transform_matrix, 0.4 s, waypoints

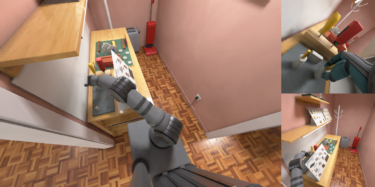R 565 315 76, 4 0 -100, 96 -26 4, 14, tips 12 27 105, 18 55 106, 3 53 105. Base. Head -15 58. Camera 6 142 715, 51 -14 -85, -26 -97 0
matrix: 0.259 0.965 0.045 0.565 0.966 -0.259 0.002 0.315 0.013 0.043 -0.999 0.076; gripper: 0.014; thumb: 0.012 0.027 0.105; index: 0.018 0.055 0.106; middle: 0.003 0.053 0.105
base: 0.000 0.000 0.000
head: -0.261 1.011

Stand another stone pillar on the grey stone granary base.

matrix: 0.259 0.965 0.038 0.565 0.966 -0.259 -0.002 0.316 0.008 0.037 -0.999 0.066; gripper: 0.000; thumb: 0.014 0.039 0.102; index: 0.017 0.046 0.103; middle: 0.004 0.050 0.104
head: -0.259 1.005
